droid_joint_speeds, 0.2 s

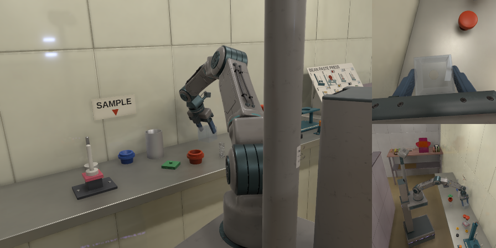R joints 48 49 25 72 -55 57 -96, 586 -458 71, 1 -50 -87, -100 -3 1, 66. Torso joints 528. Base. Camera -257 528 423, 69 -69 -24, -72 -70 -6

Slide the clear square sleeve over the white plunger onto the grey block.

[0.03, -0.27, 0.12, -0.05, 0.17, 0.23, -0.31, 0.43, 0.000, 0.000, 0.000, 0.00]
